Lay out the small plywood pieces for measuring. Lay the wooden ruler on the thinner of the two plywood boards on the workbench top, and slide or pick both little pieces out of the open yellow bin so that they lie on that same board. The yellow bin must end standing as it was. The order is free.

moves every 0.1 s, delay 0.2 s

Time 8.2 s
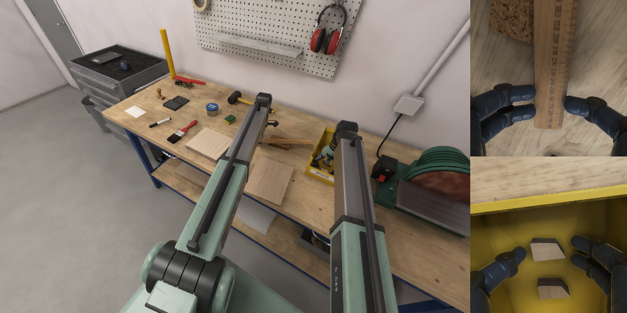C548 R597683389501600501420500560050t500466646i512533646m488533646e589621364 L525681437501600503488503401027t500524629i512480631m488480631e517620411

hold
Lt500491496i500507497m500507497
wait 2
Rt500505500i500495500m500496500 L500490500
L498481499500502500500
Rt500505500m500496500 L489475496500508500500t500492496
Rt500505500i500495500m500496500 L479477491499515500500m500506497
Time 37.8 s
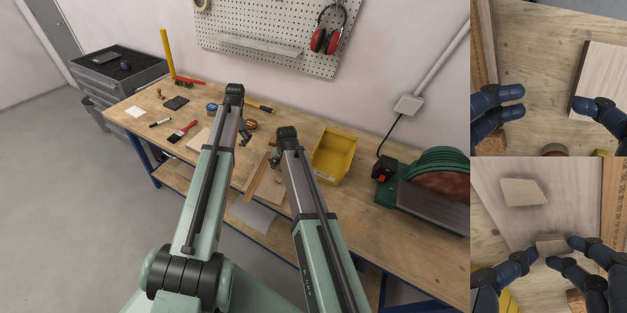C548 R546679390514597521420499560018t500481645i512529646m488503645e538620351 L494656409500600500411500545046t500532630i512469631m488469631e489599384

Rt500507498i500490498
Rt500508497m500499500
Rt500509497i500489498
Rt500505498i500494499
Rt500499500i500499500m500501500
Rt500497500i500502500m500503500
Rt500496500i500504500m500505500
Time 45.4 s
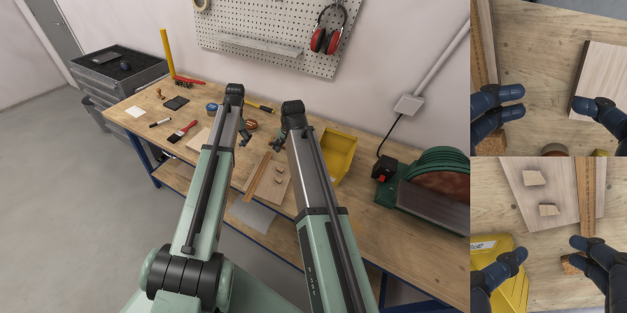C548 R546652389514597521420499560046t500468645i512531647m488530646e538597352 L494656409500600500411500545046t500532630i512469631m488469631e489599384

done
